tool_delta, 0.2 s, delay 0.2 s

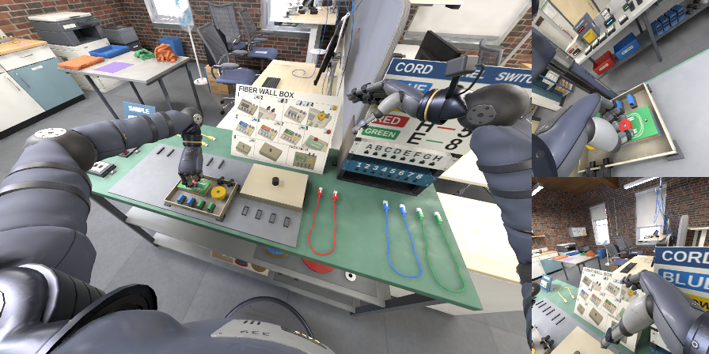R 225 232 422, -71 65 27, 9 -30 95, 96, tips 15 -12 123, 21 106 124, 4 106 125, -13 107 122, -28 104 102. L -266 509 418, 0 100 0, 9 0 100, 14, tips 25 -32 124, 23 -66 126, 4 -55 123, -10 -43 56, -22 -42 51. Base. Camera 564, 0 76 65, 100 0 0

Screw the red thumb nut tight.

R500500500 L500499500500500501516t497509500i499491500m500487501r500501502l501501500 B500500500
